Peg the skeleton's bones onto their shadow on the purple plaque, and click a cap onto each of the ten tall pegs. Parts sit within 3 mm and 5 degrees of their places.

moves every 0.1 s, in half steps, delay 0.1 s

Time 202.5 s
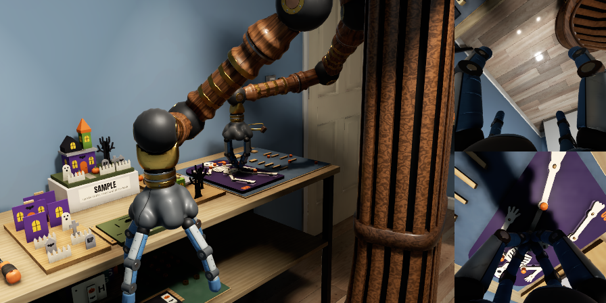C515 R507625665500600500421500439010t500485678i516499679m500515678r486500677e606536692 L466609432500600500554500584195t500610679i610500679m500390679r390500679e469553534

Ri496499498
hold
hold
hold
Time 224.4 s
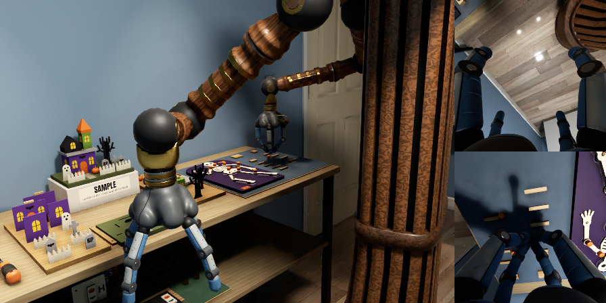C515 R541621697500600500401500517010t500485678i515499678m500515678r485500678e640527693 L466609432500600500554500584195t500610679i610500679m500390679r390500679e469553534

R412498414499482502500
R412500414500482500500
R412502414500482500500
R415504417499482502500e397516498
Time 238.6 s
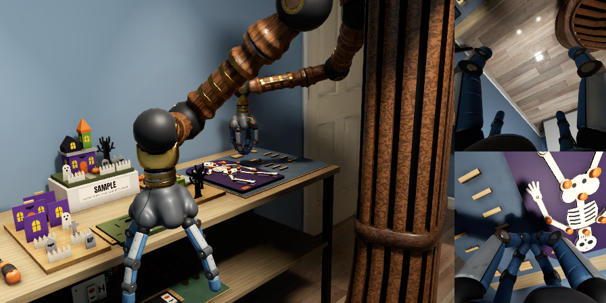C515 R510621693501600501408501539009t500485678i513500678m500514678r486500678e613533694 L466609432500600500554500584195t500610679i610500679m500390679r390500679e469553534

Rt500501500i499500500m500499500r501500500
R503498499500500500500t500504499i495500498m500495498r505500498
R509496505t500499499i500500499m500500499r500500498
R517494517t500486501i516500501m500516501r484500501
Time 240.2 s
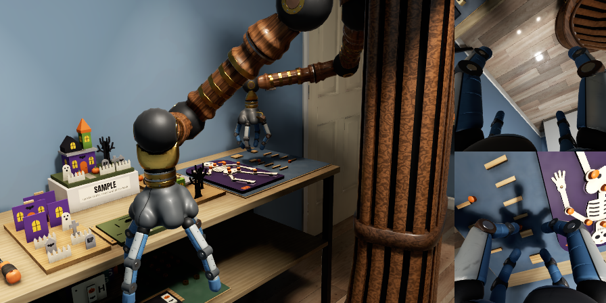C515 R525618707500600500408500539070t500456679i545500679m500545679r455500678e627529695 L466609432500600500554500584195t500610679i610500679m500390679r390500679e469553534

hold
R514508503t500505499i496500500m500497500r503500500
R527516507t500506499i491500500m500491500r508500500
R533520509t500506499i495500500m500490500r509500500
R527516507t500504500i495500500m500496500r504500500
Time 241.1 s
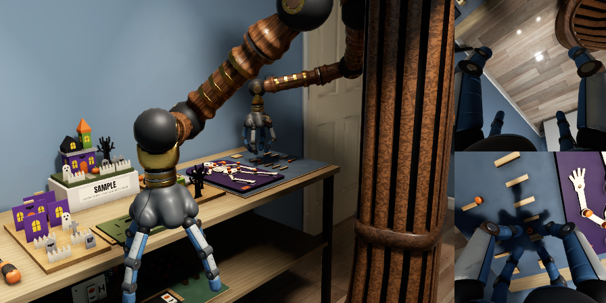C515 R532623710500600500408500539046t500466677i532500677m500532677r468500677e633531693 L466609432500600500554500584195t500610679i610500679m500390679r390500679e469553534

Rt500503499i496500499m500497499r503500499
Rt500505498i493500497m500495498r506500498
Rt500501500i500500501m500501501r499500501
Rt500498502i505500502m500504502r496500502
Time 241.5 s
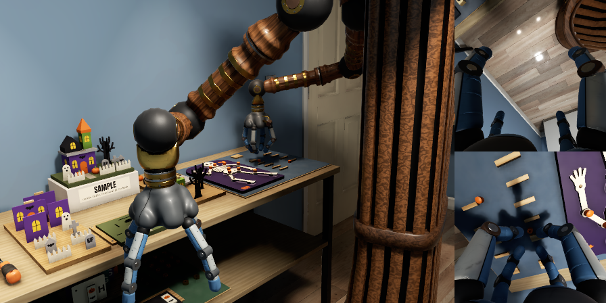C515 R532623710500600500408500539041t500469677i528500676m500530676r471500676e633531692 L466609432500600500554500584195t500610679i610500679m500390679r390500679e469553534

hold
hold
R495494496500492500500
R487490493500480500500
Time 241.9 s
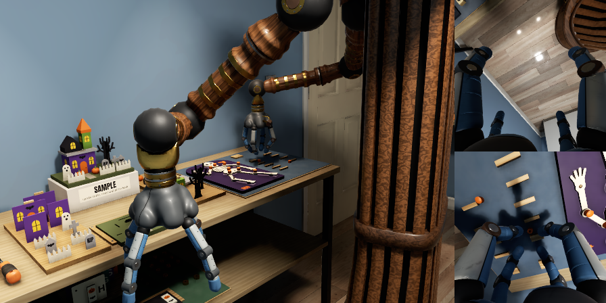C515 R532623710500600500407500536049t500466679i534500679m500534679r466500678e633531693 L466609432500600500554500584195t500610679i610500679m500390679r390500679e469553534

R476488489500466500500e471478517
R467490486500452500500e459474520
R464496487500446500500e458478517
R464502487500448500500e455484514
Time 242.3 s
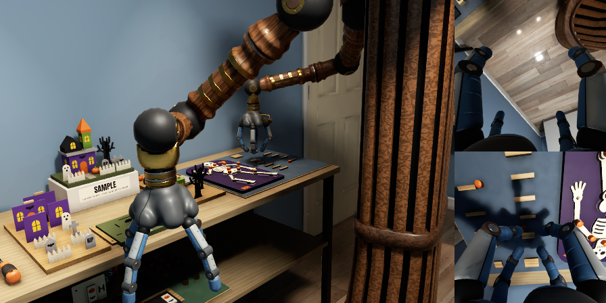C515 R525622708500600500400500504049t500466679i535500679m500534679r466500678e626526696 L466609432500600500554500584195t500610679i610500679m500390679r390500679e469553534

R472506490500458500500
R478510490500468500500
R486512493500476500500
R491512495499484502500
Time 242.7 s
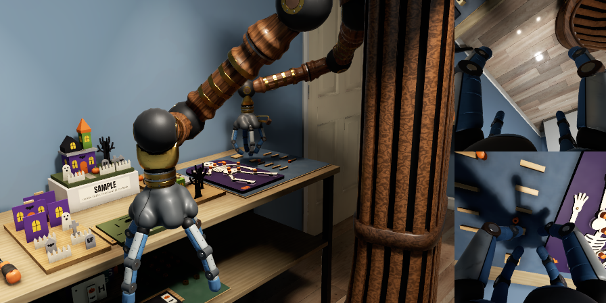C515 R520624707501600500403501478049t500466679i535500679m500534679r466500678e619525698 L466609432500600500554500584195t500610679i610500679m500390679r390500679e469553534

R495508496
R499506497502498501500
R501510498
R501516498500500500500
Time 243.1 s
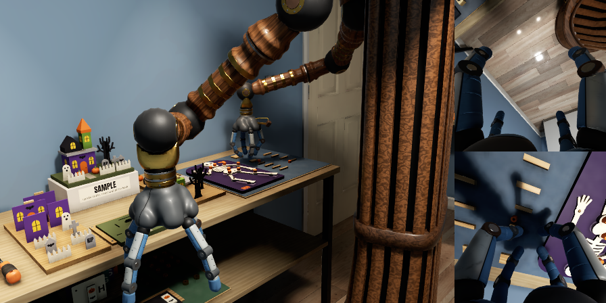C515 R519626706500600500403500474049t500466679i535500679m500534679r466500678e619526697 L466609432500600500554500584195t500610679i610500679m500390679r390500679e469553534

R501520498
R501520498
R503518499
R503516499
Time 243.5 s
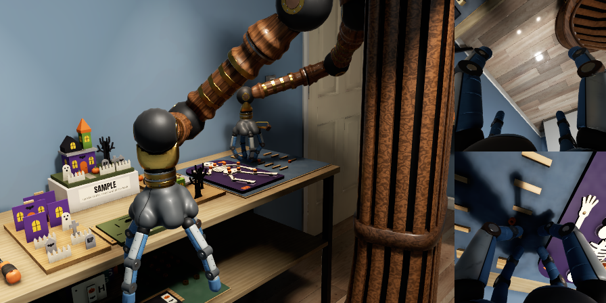C515 R519631706500600500403500474049t500466679i535500679m500534679r466500678e618528696 L466609432500600500554500584195t500610679i610500679m500390679r390500679e469553534

R501512496
R501506496
R506500500
R512496502
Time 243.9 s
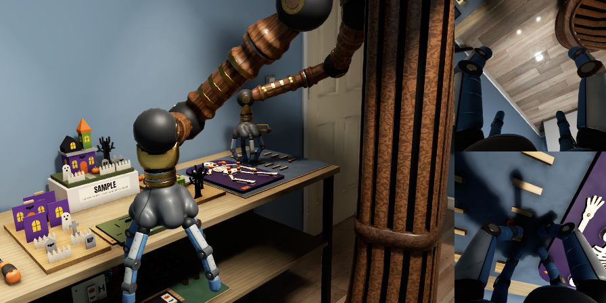C515 R519633706500600500403500474049t500466679i535500679m500534679r466500678e618529696 L466609432500600500554500584195t500610679i610500679m500390679r390500679e469553534

R515494501e505492504
R515492501
R514492503
R514492503
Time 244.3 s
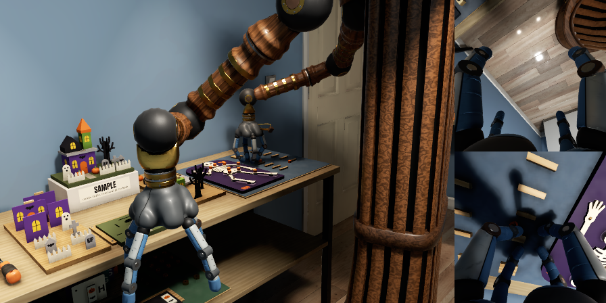C515 R522632707500600500403500474049t500466679i535500679m500534679r466500678e621528696 L466609432500600500554500584195t500610679i610500679m500390679r390500679e469553534

R514494503
R516496502
R516498502
R514498503
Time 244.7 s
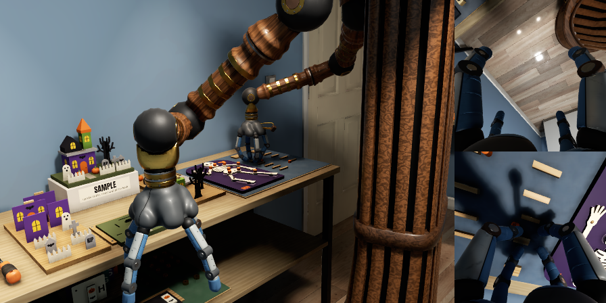C515 R525632708500600500403500474049t500466679i535500679m500534679r466500678e624527696 L466609432500600500554500584195t500610679i610500679m500390679r390500679e469553534

R512498502
R508494501
R506482500
R506468500
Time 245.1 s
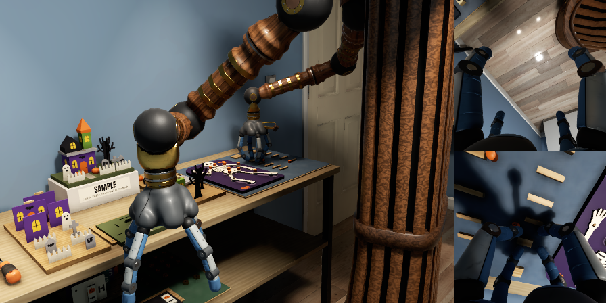C515 R527630709500600500403500474049t500466679i535500679m500534679r466500678e626527696 L466609432500600500554500584195t500610679i610500679m500390679r390500679e469553534

R517462506
R530466511
R533480514
R528492512e516488502
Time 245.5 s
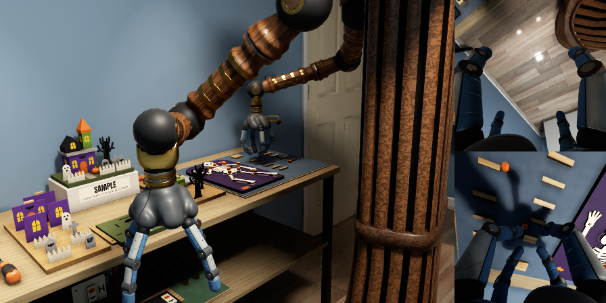C515 R533624711500600500403500474049t500466679i535500679m500534679r466500678e632523696 L466609432500600500554500584195t500610679i610500679m500390679r390500679e469553534

R521498507
R512498502
R504498499
hold
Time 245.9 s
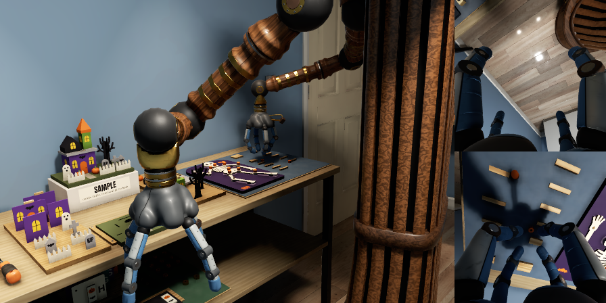C515 R535624712500600500403500474049t500466679i535500679m500534679r466500678e634522696 L466609432500600500554500584195t500610679i610500679m500390679r390500679e469553534

hold
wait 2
R492492497500504500500
R482486496500510500500
R467486492500520500500
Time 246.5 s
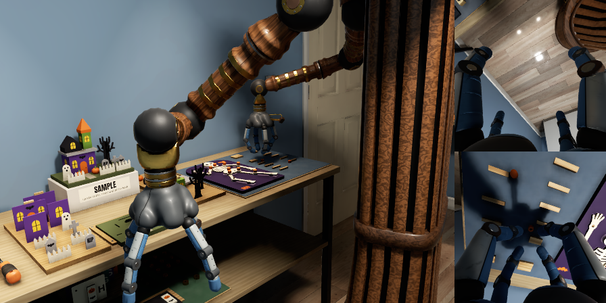C515 R533622712500600500403500478049t500466679i535500679m500534679r466500678e632522697 L466609432500600500554500584195t500610679i610500679m500390679r390500679e469553534

R455492490500526500500
R457502491502526501500
R466510494502520501500
R478514496500514500500
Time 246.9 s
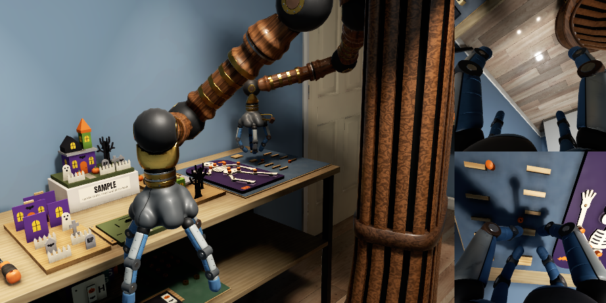C515 R524623711500600500400500496049t500466679i535500679m500534679r466500678e624525697 L466609432500600500554500584195t500610679i610500679m500390679r390500679e469553534

R487512495500508500500
R495510496502504501500
R499508497
R501510498
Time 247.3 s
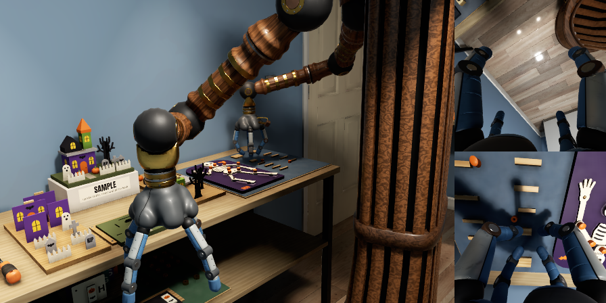C515 R522626711500600500400500500049t500466679i535500679m500534679r466500678e622528696 L466609432500600500554500584195t500610679i610500679m500390679r390500679e469553534

R501514498
R501518498e490506499
R501520498e490506499
R501520498e491508497
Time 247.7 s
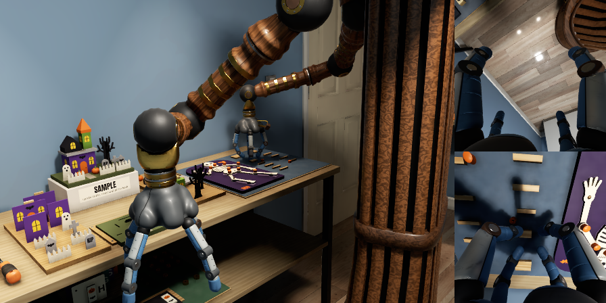C515 R522630711500600500400500500049t500466679i535500679m500534679r466500678e621529696 L466609432500600500554500584195t500610679i610500679m500390679r390500679e469553534

R501518496
R503510499
R503504499
R507500498
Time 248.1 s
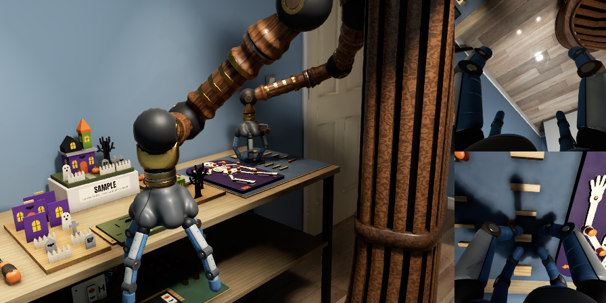C515 R522633711500600500400500500049t500466679i535500679m500534679r466500678e621530695 L466609432500600500554500584195t500610679i610500679m500390679r390500679e469553534

R513498498
R515494499
R513492498
R513492498
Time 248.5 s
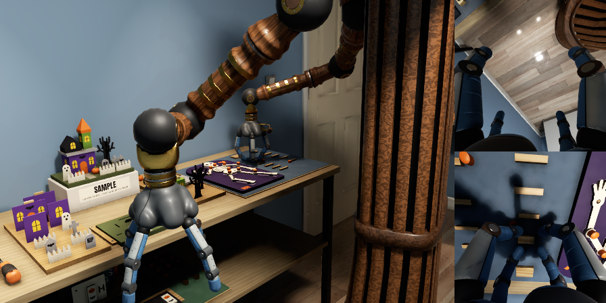C515 R525632711500600500400500500049t500466679i535500679m500534679r466500678e623530695 L466609432500600500554500584195t500610679i610500679m500390679r390500679e469553534

R515492499
R515494499
R516496497
R516498497
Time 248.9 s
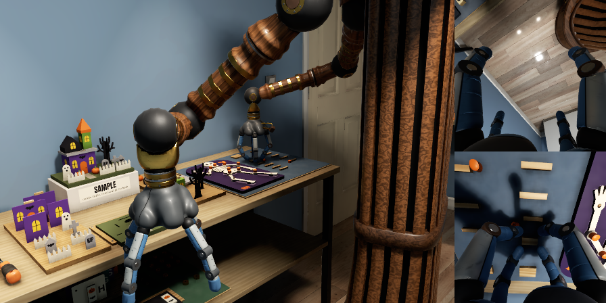C515 R528631711500600500400500500048t500466679i535500679m500534679r466500678e627530695 L466609432500600500554500584195t500610679i610500679m500390679r390500679e469553534

R516498497t500499500
R513500498t500498500
R509496499t500499500
R505482498
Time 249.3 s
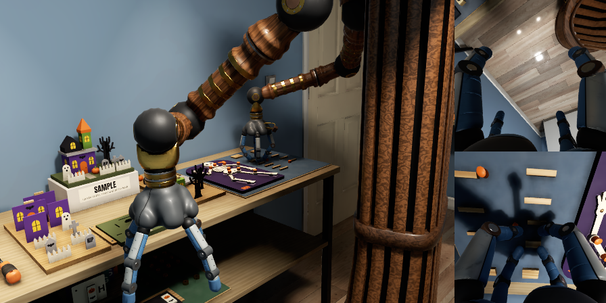C515 R531631711500600500400500500050t500465679i535500679m500534679r466500678e629529694 L466609432500600500554500584195t500610679i610500679m500390679r390500679e469553534

R507468498
R519462500
R532466505e528478504
R536478506e529482502
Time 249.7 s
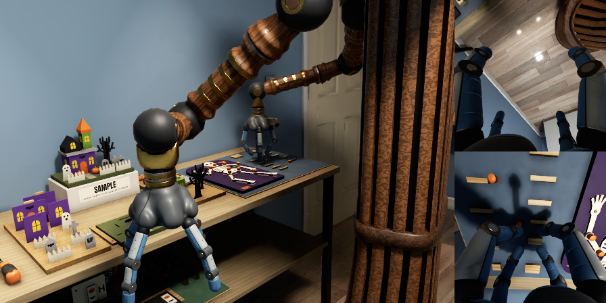C515 R535625712500600501400500500050t500465679i535500679m500534679r466500678e634526695 L466609432500600500554500584195t500610679i610500679m500390679r390500679e469553534

R532492505e522490499
R521500501
R513498500
hold
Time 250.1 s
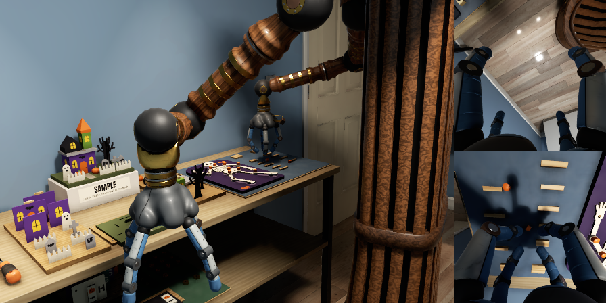C515 R540624712500600500400500500050t500465679i535500679m500534679r466500678e638524694 L466609432500600500554500584195t500610679i610500679m500390679r390500679e469553534

hold
hold
R501498498
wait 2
R506506496500494500500t500505500i495500500m500495500r505500500
R508512494500486500500t500511500i489500500m500489500r510500500
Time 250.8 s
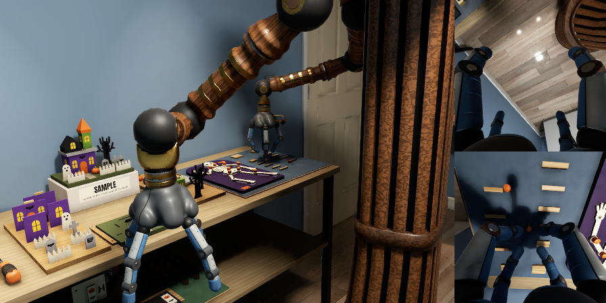C515 R540625712500600500400500496045t500468679i532500679m500532679r468500679e639524694 L466609432500600500554500584195t500610679i610500679m500390679r390500679e469553534

R508514494499484502500t500501499i498500499m500498499r502500499
R508512494500486500500t500505498i493500497m500493497r507500497
R508510494500492500500t500504500i496500500m500496500r503500500
R504506495500496500500t500503501i498500501m500498501r502500501
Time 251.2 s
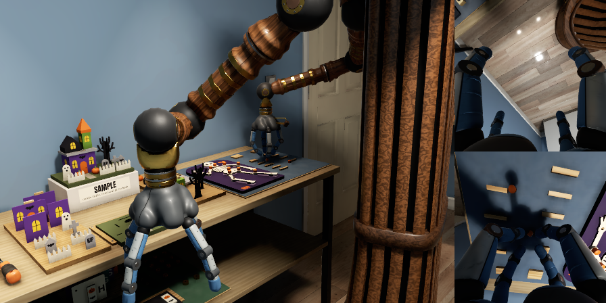C515 R542628712500600500401500488031t500475678i525500678m500525678r474500678e640525694 L466609432500600500554500584195t500610679i610500679m500390679r390500679e469553534

R503512497500498500500t500503501i498500502m500498502r501500502
R501520498t500501500i500501500m500499500r499500500
R501524498t500504499i494500498m500494498r505500498
R501524496t500501500i498500500m500499500r502500500
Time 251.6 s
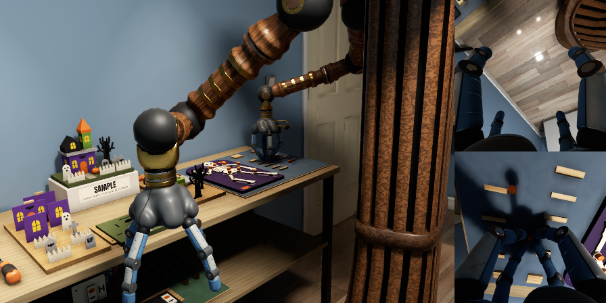C515 R542632712500600499401500487027t500477678i524500678m500523678r475500678e639527693 L466609432500600500554500584195t500610679i610500679m500390679r390500679e469553534

R501518496t500502499i497500499m500497499r502500499
R501510498t500504498i494500497m500494497r506500498
Rt500499501i501500501m500501501r500500501
hold
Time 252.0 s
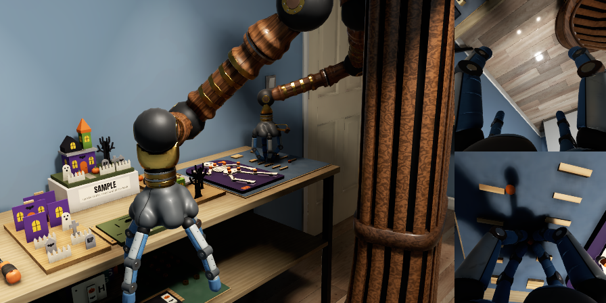C515 R542634712500600500401500487022t500479678i521500678m500520678r479500678e638528692 L466609432500600500554500584195t500610679i610500679m500390679r390500679e469553534

Rt500499502i502500502m500502502r498500502
Rt500503501i497500501m500497501r503500501
Rt500504501
Rt500505500i495500500m500495500r505500500
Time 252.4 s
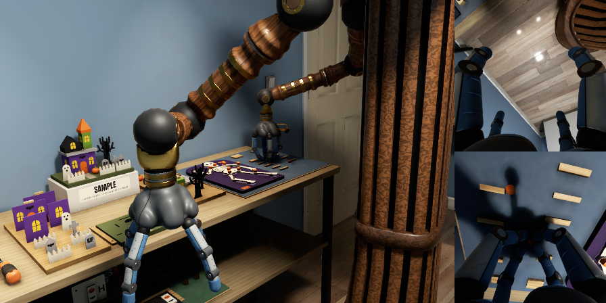C515 R542634712501600500401501487019t500480680i519500679m500519679r480500679e638528692 L466609432500600500554500584195t500610679i610500679m500390679r390500679e469553534

Rt500506500i494500500m500494500r505500500
Rt500507499i494500500m500495500r505500500
R497506497t500507499i494500500m500494500r505500500
Rt500508498i499500499m500496499r501500499
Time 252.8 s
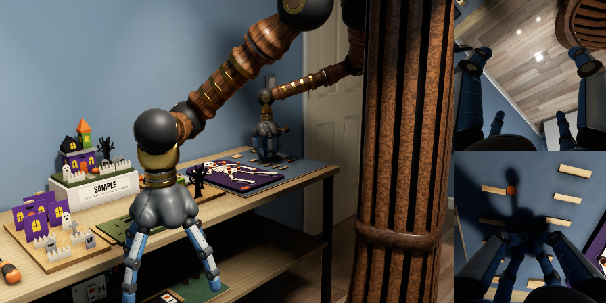C515 R542634712501600500401501487009t500485680i515499680m500514680r484499680e638528693 L466609432500600500554500584195t500610679i610500679m500390679r390500679e469553534

Rt500503498i496501498m500496498r505501498
Rt500506496i491502495m500492495r509501495
Rt500509494i486500492m500488492r513501492
Rm500487493r513501493
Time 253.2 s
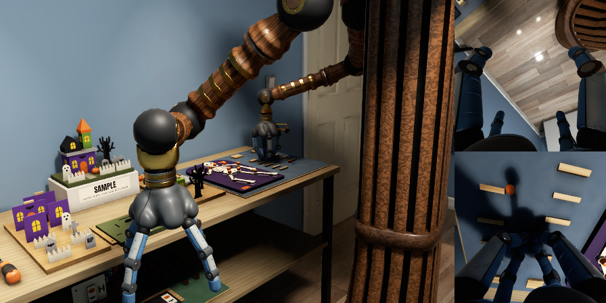C515 R542634712500600500401500487007t500486679i514499679m500513679r485500679e638528693 L466609432500600500554500584195t500610679i610500679m500390679r390500679e469553534

Ri487501493
hold
hold
R501492498
R501478498
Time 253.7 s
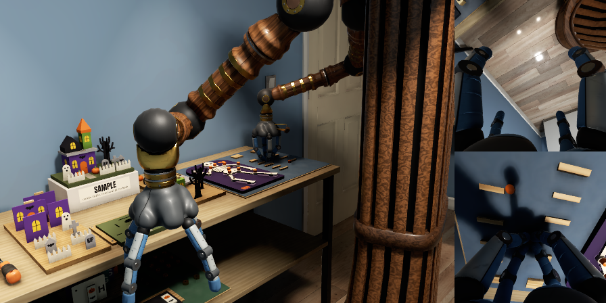C515 R542634712500600500401500487007t500487679i513500679m500513679r485500679e638528692 L466609432500600500554500584195t500610679i610500679m500390679r390500679e469553534

R501466498
R503460497e503476510
R503458492
R505460485
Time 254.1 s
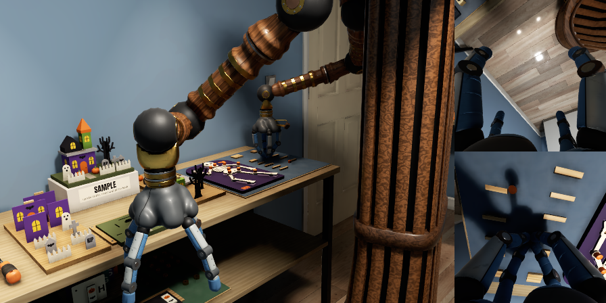C515 R542627711500600500401500487007t500487679i512500678m500513679r486500678e640524694 L466609432500600500554500584195t500610679i610500679m500390679r390500679e469553534

R518468460m501487492r510500494
R530480434
R534494423
R533508425e531508485
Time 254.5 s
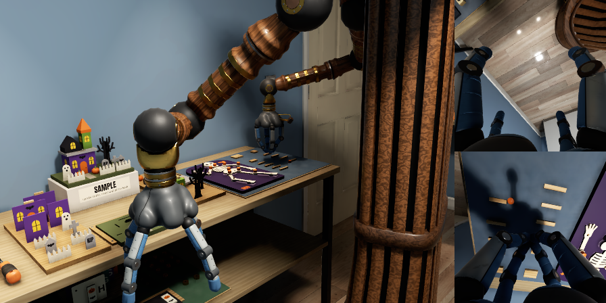C515 R546622701500600500401500487007t500487679i512500678m500513679r486500678e648523691 L466609432500600500554500584195t500610679i610500679m500390679r390500679e469553534

R526520439
R517528457
R511528474
R507522486
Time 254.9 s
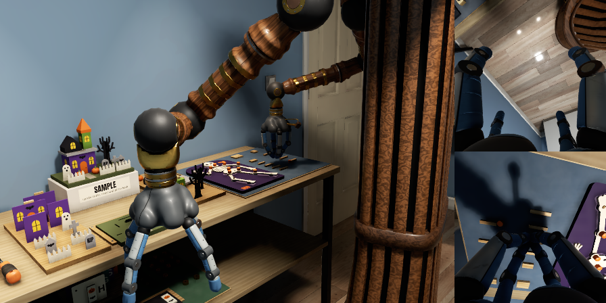C515 R551626690500600500401500487007t500487679i512500678m500513679r486500678e651526689 L466609432500600500554500584195t500610679i610500679m500390679r390500679e469553534

R503514492
R501508496
R501510498i489501494m501486492r510501495
R501516498
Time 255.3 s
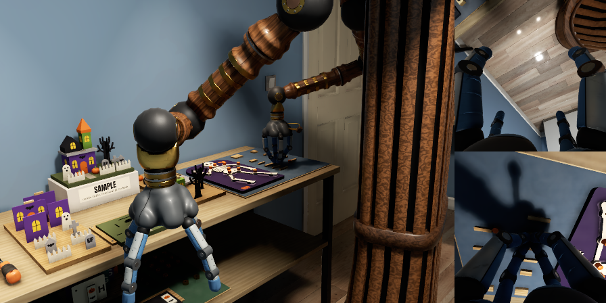C515 R552630689500600500401500487007t500487679i512500678m500513679r486500678e651528688 L466609432500600500554500584195t500610679i610500679m500390679r390500679e469553534

R501518498
R501516498
R503516499
R503518499
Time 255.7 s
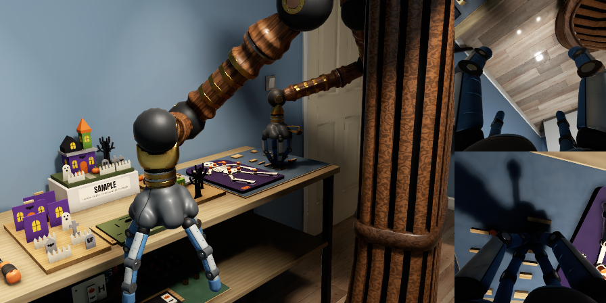C515 R551632689500600500401500487006t500487678i512500678m500514679r486501678e651529687 L466609431500600500554500584195t500610679i610500679m500390679r390500679e469553534

Ri488500494m500487493r512499494
R505516498
hold
hold
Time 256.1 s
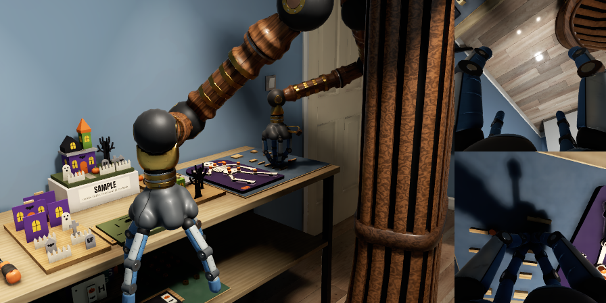C515 R551632689500600500401500487006t500488678i512500678m499514679r486500679e650529687 L466609432500600500554500584195t500610679i610500679m500390679r390500679e469553534

R502500501500500500500
hold
hold
R503502497
